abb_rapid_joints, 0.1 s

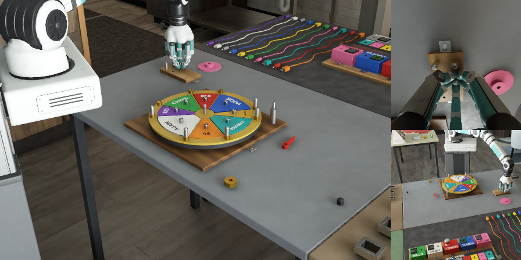R joints -41 71 51 0 57 80, 593 469 35, 0 0 -100, 78 -63 0, 10, tips 0 -12 148, 11 -3 148, 8 11 148, -8 11 148, -12 -4 148. Torso joints 733. Base. Camera -55 -1105 725, 35 79 -50, 91 -42 -2
MoveAbsJ [-41.3,71.5,51.4,-0.1,57.0,80.4], vmax, fine, tool0;
g_MoveTo 9.9;
Set_thumb [0.0,-11.7,148.2];
Set_index [11.1,-3.4,148.5];
Set_middle [7.6,10.9,147.7];
Set_ring [-8.1,11.2,147.7];
Set_little [-12.3,-3.8,147.9];
Set_torso [733.2];
Set_base [0.0,0.0,0.0];

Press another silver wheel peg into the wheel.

MoveAbsJ [-41.3,71.6,51.4,-0.1,57.0,80.4], vmax, fine, tool0;
g_MoveTo 0.0;
Set_thumb [0.0,-1.6,142.2];
Set_index [-0.3,0.1,140.4];
Set_middle [0.5,0.3,140.1];
Set_ring [-0.6,1.1,140.1];
Set_little [-0.7,-0.8,140.3];
Set_base [0.1,-0.1,0.0];
